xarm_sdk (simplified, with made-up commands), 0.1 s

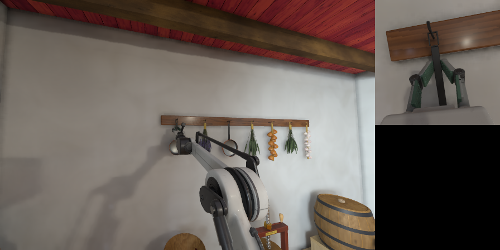R 1058 0 1773, 91 0 42, 0 -100 0, 17. Base. Head -15 -3. Camera 66 177 1749, 96 -26 5, -26 -97 0
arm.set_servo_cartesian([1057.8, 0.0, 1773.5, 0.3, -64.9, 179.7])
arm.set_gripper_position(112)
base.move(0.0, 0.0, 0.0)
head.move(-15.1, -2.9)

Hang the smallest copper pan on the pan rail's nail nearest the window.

arm.set_servo_cartesian([1055.8, 0.5, 1780.5, 0.3, -64.9, 179.7])
arm.set_gripper_position(0)
head.move(-14.9, -3.0)
